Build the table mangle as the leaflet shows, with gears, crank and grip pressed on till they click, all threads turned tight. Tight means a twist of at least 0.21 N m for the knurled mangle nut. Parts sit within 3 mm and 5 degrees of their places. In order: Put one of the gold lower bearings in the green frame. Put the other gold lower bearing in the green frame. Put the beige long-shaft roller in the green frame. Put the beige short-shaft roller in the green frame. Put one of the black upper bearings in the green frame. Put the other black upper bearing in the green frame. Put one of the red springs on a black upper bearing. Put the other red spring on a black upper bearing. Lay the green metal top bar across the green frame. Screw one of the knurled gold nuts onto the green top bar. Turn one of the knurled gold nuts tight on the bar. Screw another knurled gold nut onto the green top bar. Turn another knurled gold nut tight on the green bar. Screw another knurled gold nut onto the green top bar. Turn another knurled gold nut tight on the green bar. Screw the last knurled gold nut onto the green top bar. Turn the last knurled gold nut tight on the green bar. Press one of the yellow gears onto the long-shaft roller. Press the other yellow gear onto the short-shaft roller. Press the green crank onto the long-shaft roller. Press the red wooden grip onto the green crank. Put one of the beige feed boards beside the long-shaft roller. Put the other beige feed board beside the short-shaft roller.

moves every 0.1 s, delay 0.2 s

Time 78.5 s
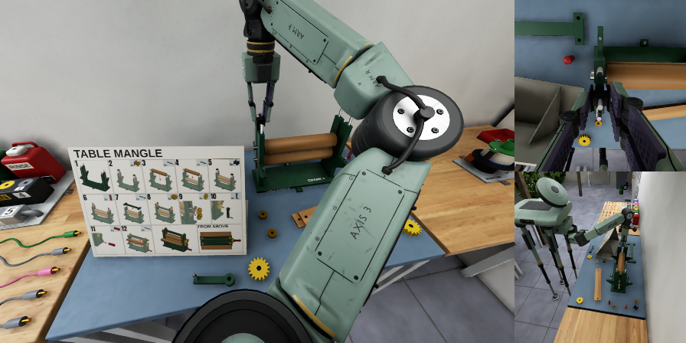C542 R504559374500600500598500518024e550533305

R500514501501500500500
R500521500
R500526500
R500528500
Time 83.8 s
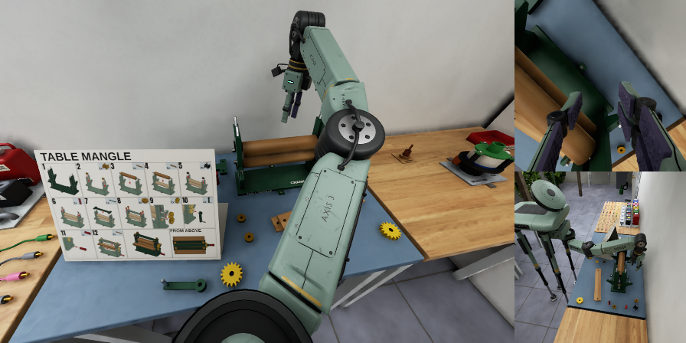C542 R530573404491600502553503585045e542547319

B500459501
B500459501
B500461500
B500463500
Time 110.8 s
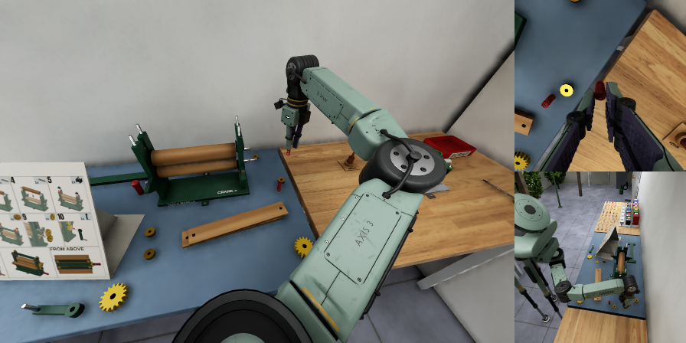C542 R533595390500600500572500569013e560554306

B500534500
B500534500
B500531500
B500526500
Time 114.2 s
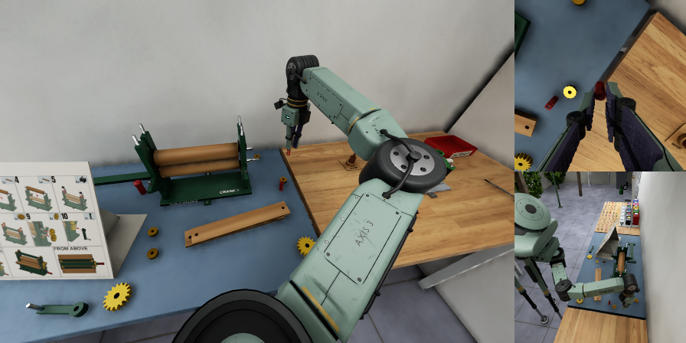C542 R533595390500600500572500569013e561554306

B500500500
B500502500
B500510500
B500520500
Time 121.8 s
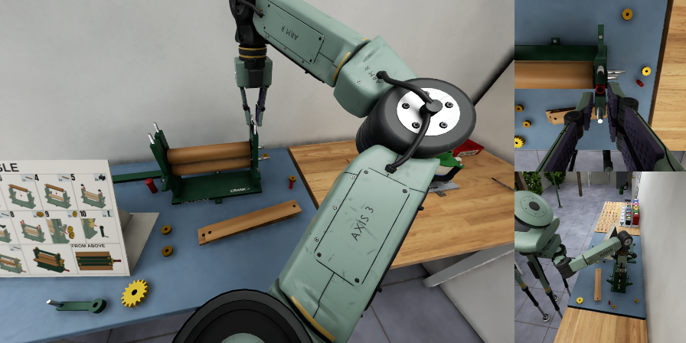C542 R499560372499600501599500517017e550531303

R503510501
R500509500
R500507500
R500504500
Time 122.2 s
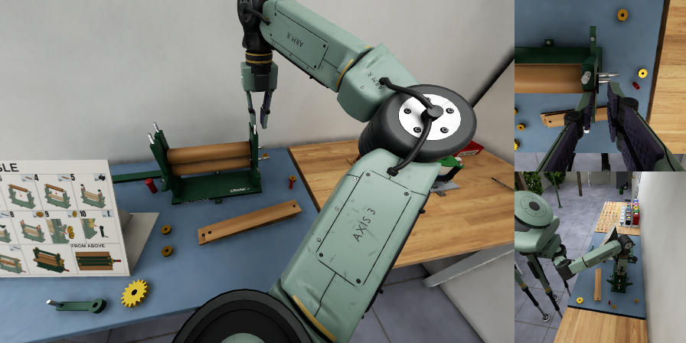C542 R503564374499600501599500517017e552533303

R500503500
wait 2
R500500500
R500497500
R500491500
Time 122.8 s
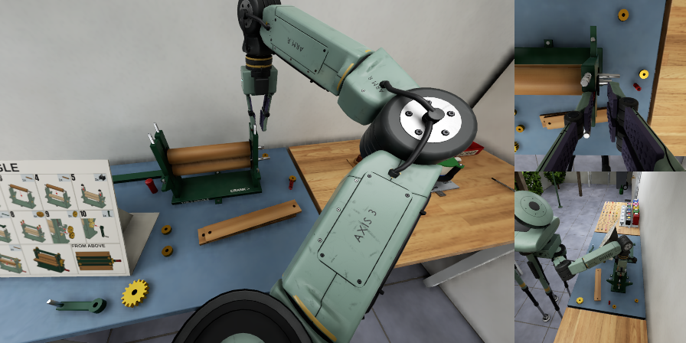C542 R503565374499600501599501517017e552533303

R501485500
R504484499
R508488499500500500517
R517499498
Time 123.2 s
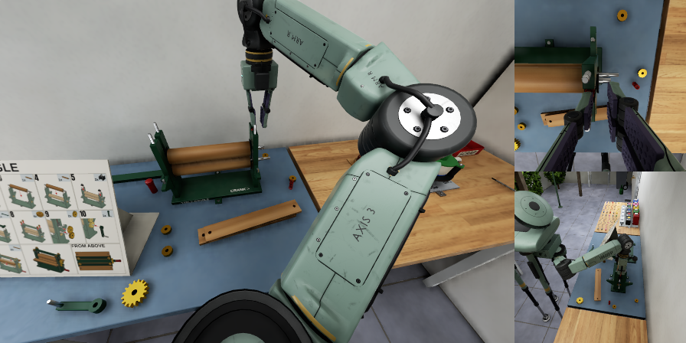C542 R503561374499600501599500517017e550531303

R524512496499500501500
R531526494
R533536494499500501500
R530542493499500501500
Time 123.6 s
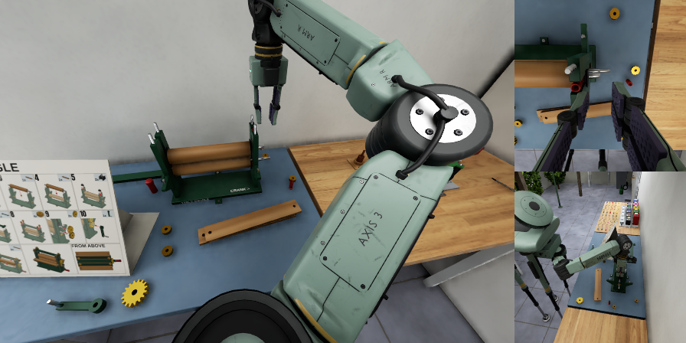C542 R511563372498600500599501517034e557534299

R528545492
R527547490500500499500
R524545489
R521540489500500499500
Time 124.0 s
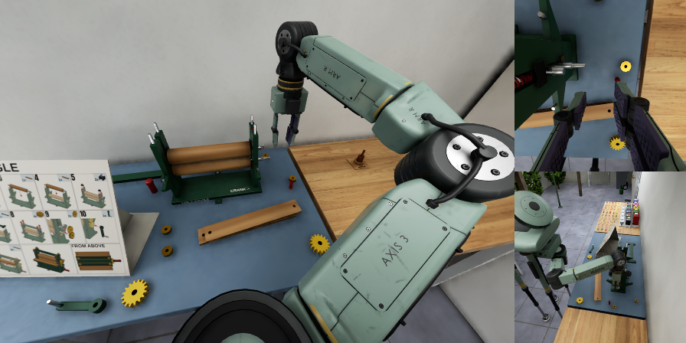C542 R525582369498600499599502517034e569544291

R517532491500500498500
R511521494
R506512496
R503506498
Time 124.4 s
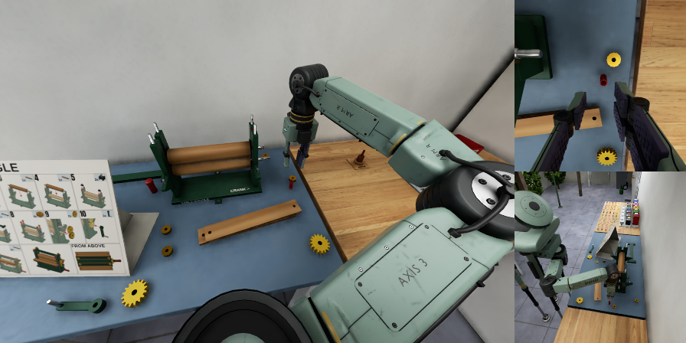C542 R533598364500600500599500517034e575551285

hold
R500500500
hold
R500501500
R500507500500499500500
R499516500501498500500
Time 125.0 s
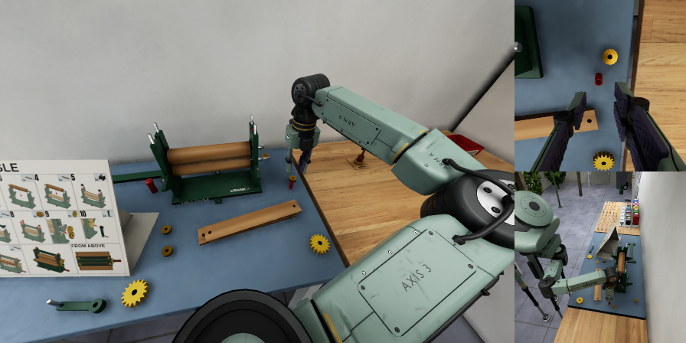C542 R534600364500600500599500517034e575552285

R499526499501498500500
R499532499
R499525499
R499514500500500500475
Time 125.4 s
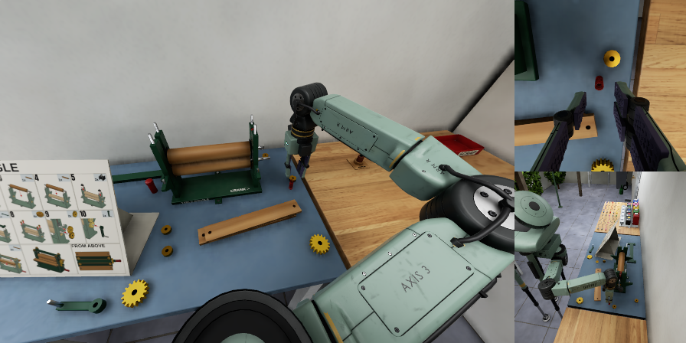C542 R534609363500600500598500519034e577557284

R500506500500501500500
R500502500500502500500
hold
hold
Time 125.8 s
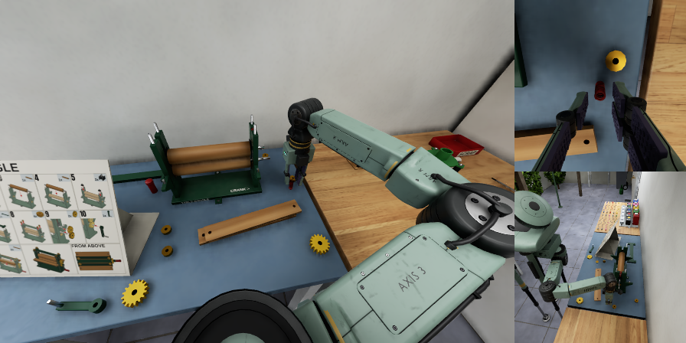C542 R534615363500600500598500518022e577558284

hold
R500497500
R500493500500501500495
R498487499
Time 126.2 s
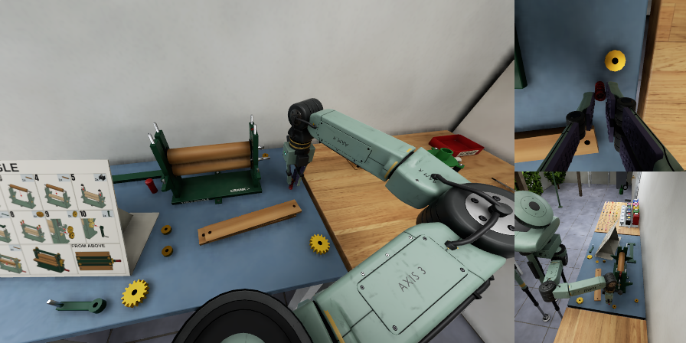C542 R534615363500600500598500518013e577558284

R495480498
R487470495
R480462492
R476457490
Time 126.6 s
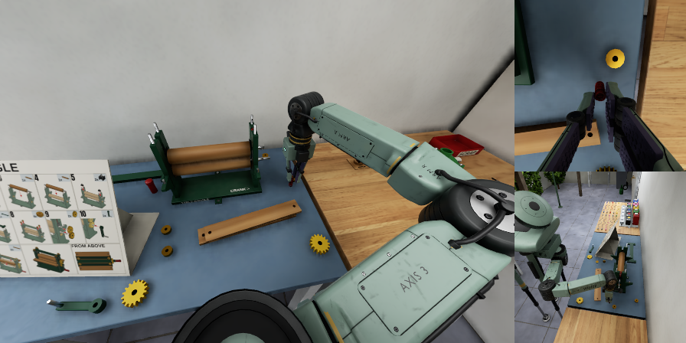C542 R532607363500600500599500516013e576553284

R474455489500499500500
R473454489
R473454489500500500500
R473454489e485479506
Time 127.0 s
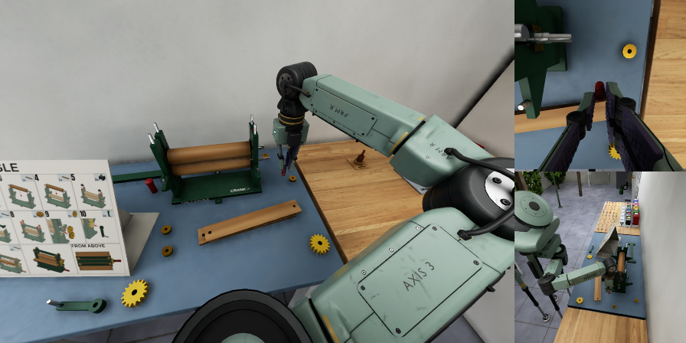C542 R521588358501600501598499517013e571543285

R475457489e487491513
R481467492e490496513
R488480496e492495507
R494490498
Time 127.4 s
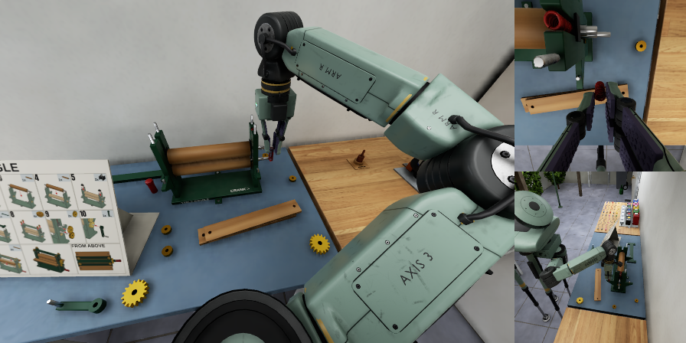C542 R510568353501600502598499517013e566537289

hold
hold
hold
hold
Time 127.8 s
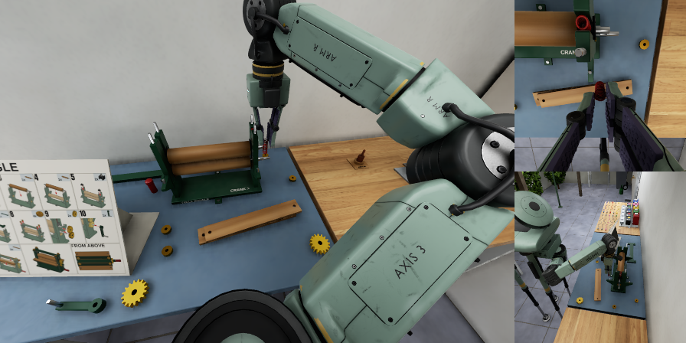C542 R507564353501600501599499517013e564535290

hold
Re502507505
Re502513510
hold
hold
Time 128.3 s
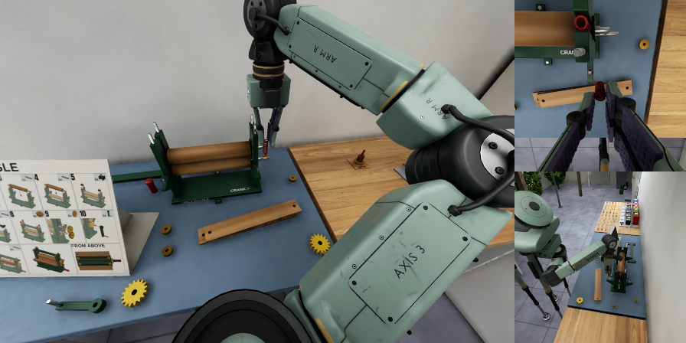C542 R508565353500600501599499517013e565538292

hold
B500501500
B500504500
B500509500
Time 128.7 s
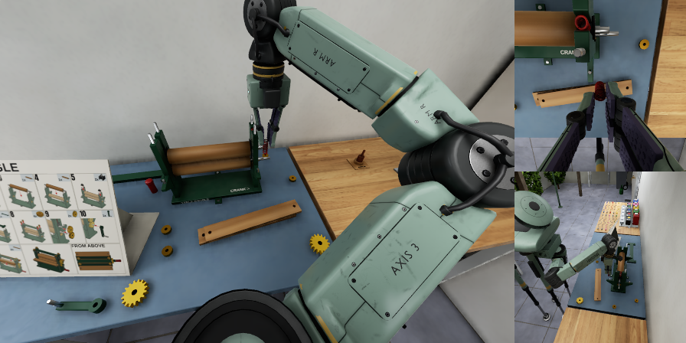C542 R508565353501600501599499517013e565539292

B500514500
B500519500
B500524500
B500528500
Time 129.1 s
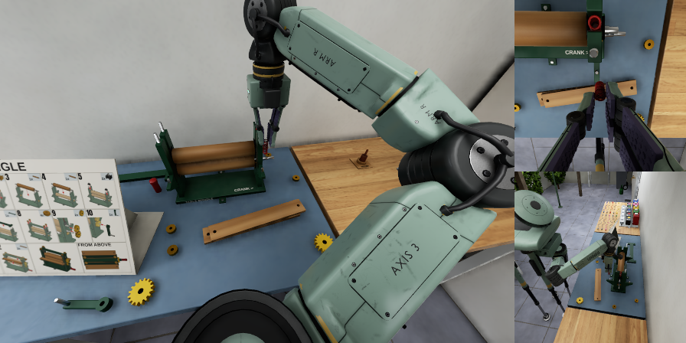C542 R508565353500600501599499517013e565539292

B500532500
B500535500
B501537500
B501539499
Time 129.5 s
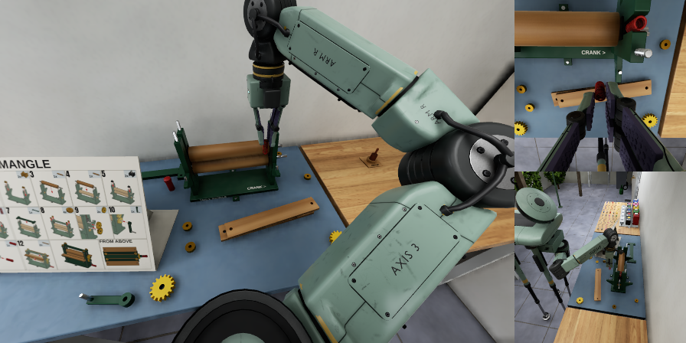C542 R508565353501600501599499517013e565539292

B500540499
B500542500
B500543500
B500542500
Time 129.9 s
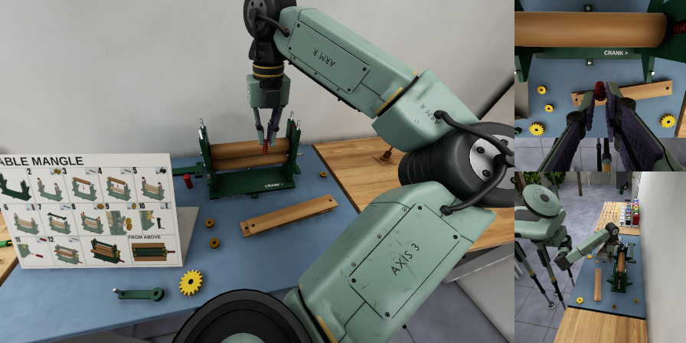C542 R508565353501600501599499517013e565539292

B500540500
B500538500
B500537500
B500534500
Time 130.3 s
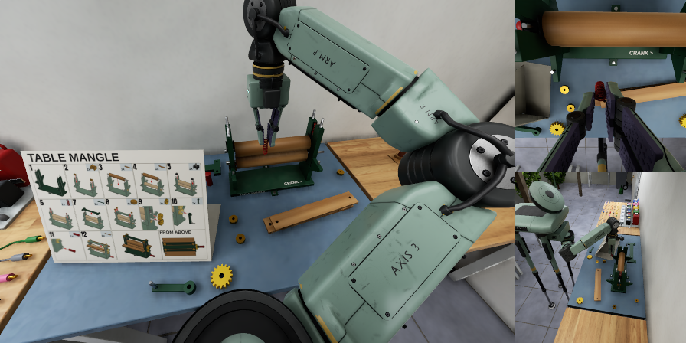C542 R508565353501600501599499517013e565539292

B501530500
B501526500
B500522500
B500517500
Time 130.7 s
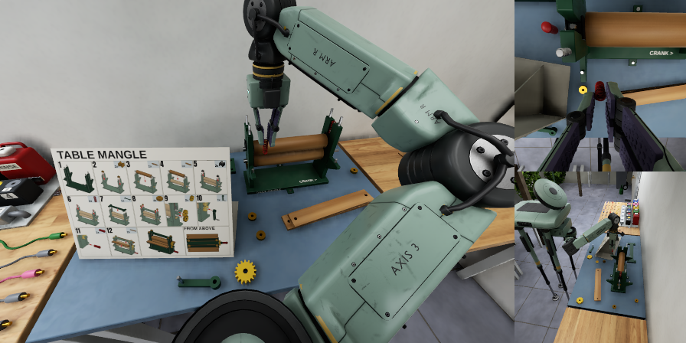C542 R508565353501600501599499517013e565539292

B500512500
B500507500
hold
hold
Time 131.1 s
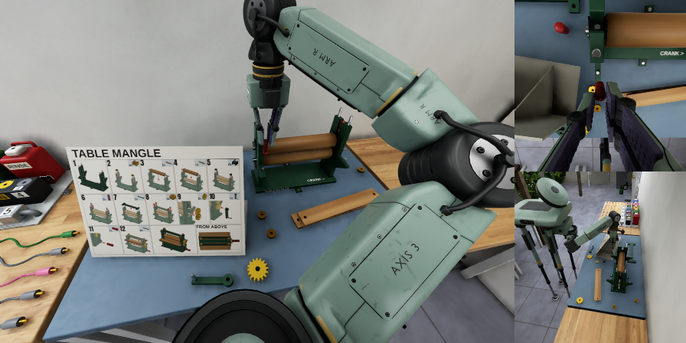C542 R508565353501600501599499517013e565539292

hold
hold
hold
R500493501502500500500
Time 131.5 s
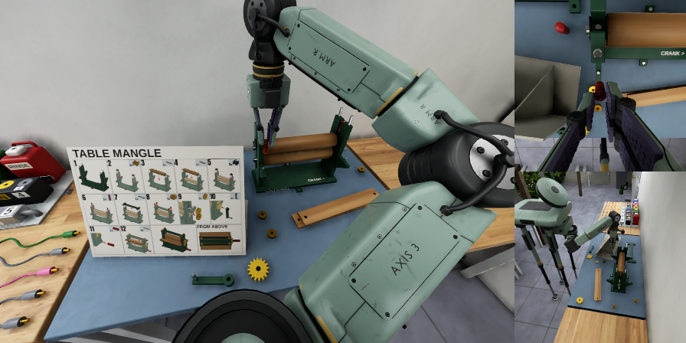C542 R508565353501600501599499517013e565539292

R500483501505500500500
R501469502509500500500
R501458504511500499500
R499456509509500499500e489487503
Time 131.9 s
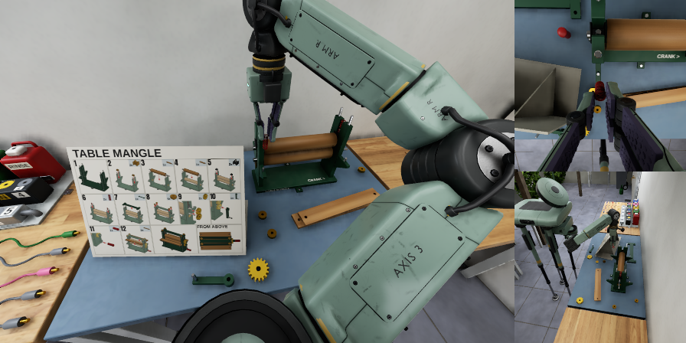C542 R508557353501600509599498517013e564536290

R496463516506500500500
R493479528501500500500
R491498536496500500500
R491516533492500500500
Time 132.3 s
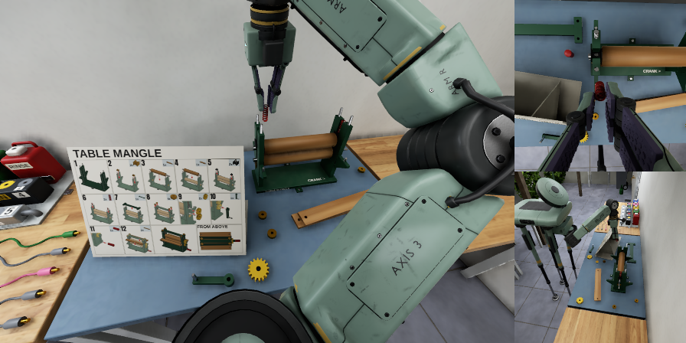C542 R506541361501599517599496517013e557530294

R493527527490500500500
R497526515491500500500
R499519506494500500500
R500510501497500500500e499501502
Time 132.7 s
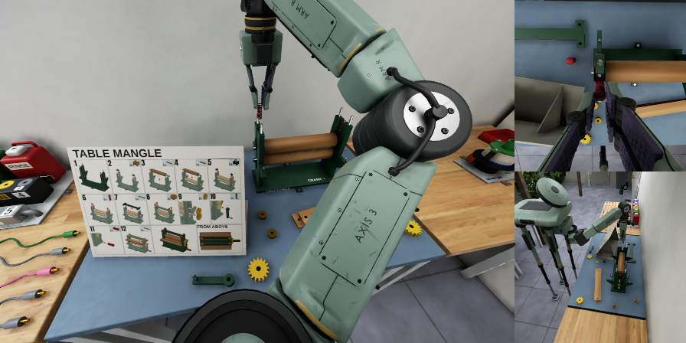C542 R504550372501600503599499517013e549533305

hold
hold
R500503500
R500507500501500500500
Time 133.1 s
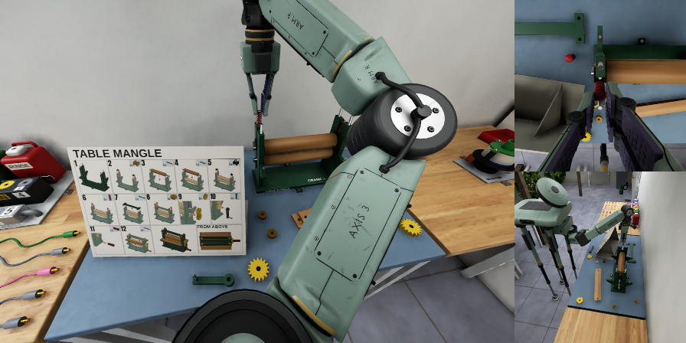C542 R504553372501600500599499517013e549533306

R501511500
R500513500
R500516500
R500517500
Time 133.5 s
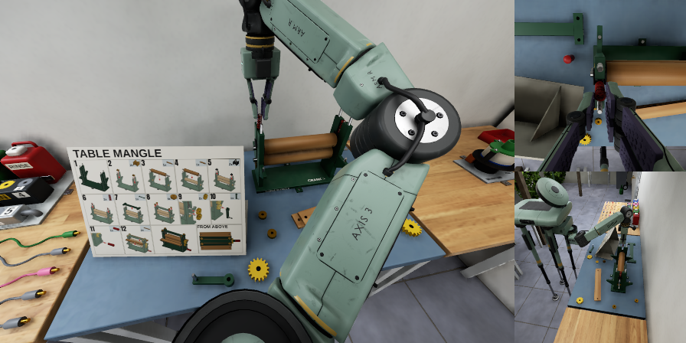C542 R504557372501600501599499517013e551535306

R500515501
R500512500
R500508500
R500505500
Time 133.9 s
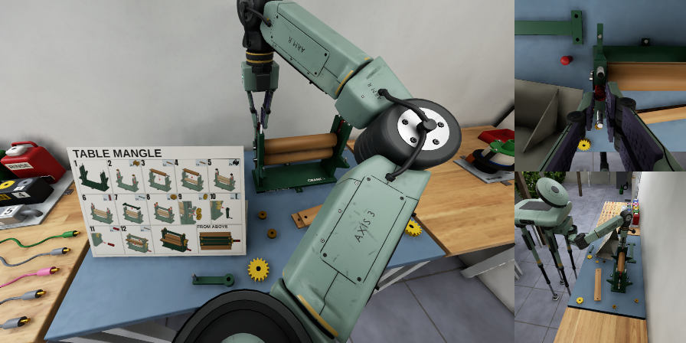C542 R504564372501600501599499517013e553538305

hold
hold
hold
R500500500500500500510
R500500500500500500504
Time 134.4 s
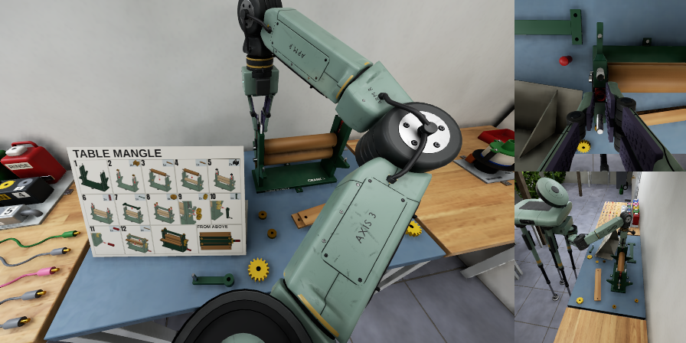C542 R504565372501600501599499517013e554539305

R500495500
R500486500
R500485500
R500492500
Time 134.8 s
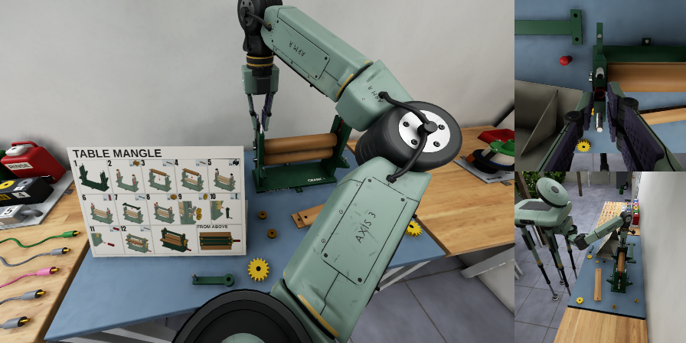C542 R504562372501600501599499517017e553537305

R500498500
hold
hold
R506503503
R512506506
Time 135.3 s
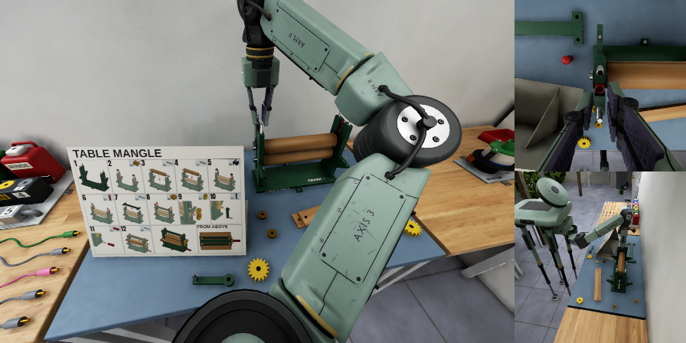C542 R504560372501600501599499517017e552536305

R509509505
R503510502
R500509500
R500508500
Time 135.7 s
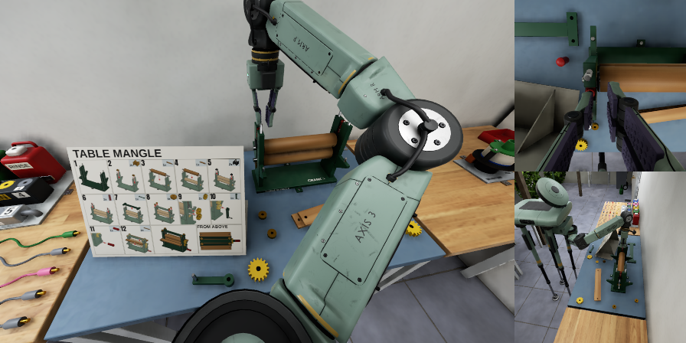C542 R507563374501600501599499517017e554538305

R500505500
hold
hold
R500500500500500500500
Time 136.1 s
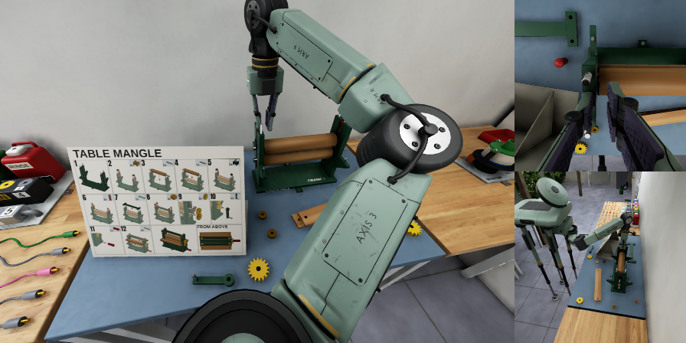C542 R507565374500600502599499517017e554539305

R500496500
R500490500
R500484500
R497481501500502500500
R494480502501504500540
